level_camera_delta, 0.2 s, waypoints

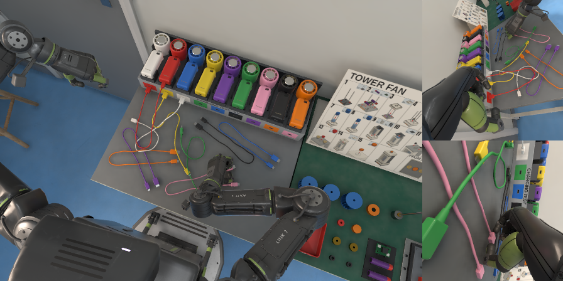R 74 948 212, 69 69 19, -28 1 96, 12, tips 17 27 106, 18 65 107, 6 44 73, -10 40 65, -21 39 59. L -349 729 411, 1 100 0, -100 1 7, 26, tips 16 -19 106, 16 -75 107, 6 -44 74, -10 -40 66, -21 -39 59. Base. Camera 951, 1 95 32, 100 -1 0

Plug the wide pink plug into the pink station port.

R501505500500500500503t500499500i499503501m500500502r500500502l500500501 L500500500t500500500i500500500m500500500r500500500l500500499 B500500500
